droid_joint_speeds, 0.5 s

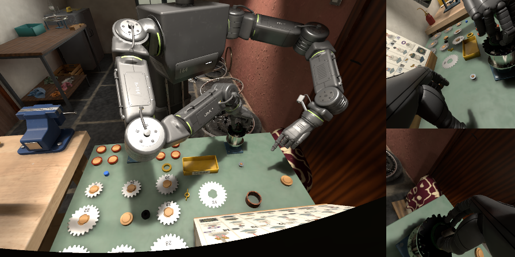R joints 59 25 -91 127 41 -62 30, 306 78 934, 0 0 -100, 26 97 1, 27, tips 14 20 105, 20 59 105, 5 61 106, -8 34 56, -18 33 50. L joints 82 44 -105 90 124 -55 -63, 469 132 930, -15 2 -99, 8 100 1, 60, tips 13 11 103, 13 -87 104, 5 -36 62, -9 -34 55, -18 -33 50. Torso joints 789. Base. Camera 637 -396 1404, -60 44 -66, 59 80 0

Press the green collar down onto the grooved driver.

[0.03, 0.09, 0.10, -0.14, 0.57, 0.24, -0.21, 0.64, -0.008, 0.018, -0.002, 0.000, 0.000, 0.000, 0.000, 0.000, 0.000, 0.000, 0.000, 0.000, 0.000, 0.000, 0.000, 0.00, 0.00, 0.00, -0.01, 0.00, 0.00, -0.01, 0.25, 0.000, 0.000, 0.000, 0.000, 0.000, 0.000, 0.000, 0.000, 0.000, 0.000, 0.000, 0.000, 0.000, 0.000, 0.000, 0.000, 0.000, 0.000, 0.000]
